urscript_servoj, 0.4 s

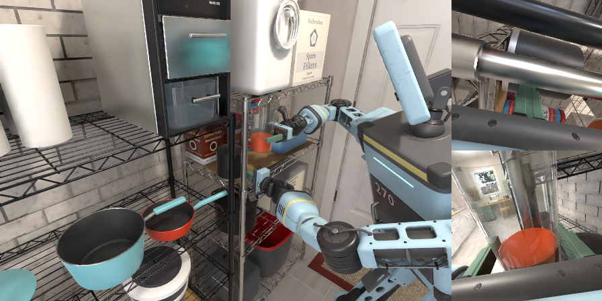R joints 83 99 -64 136 -32 -6 -56, 468 -308 318, 84 54 -2, 55 -84 0, 87. L joints 86 -15 -92 66 -35 -30 13, 526 -326 151, 60 -80 2, -1 2 100, 0. Torso joints 453. Camera 635 601 663, -3 -91 -41, -100 4 0
servoj([1.4456, 1.7249, -1.1159, 2.3656, -0.5651, -0.0967, -0.9752]) # right
rq_move(53) # right
servoj([1.5038, -0.2597, -1.6026, 1.1525, -0.6109, -0.5279, 0.2228]) # left
rq_move(255) # left
set_torso([0.453])

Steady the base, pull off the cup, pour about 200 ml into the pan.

servoj([1.5574, 1.5699, -1.1913, 2.3939, -0.6436, -0.0043, -0.9220]) # right
rq_move(64) # right
servoj([1.5029, -0.2612, -1.6018, 1.1489, -0.6151, -0.5240, 0.2253]) # left
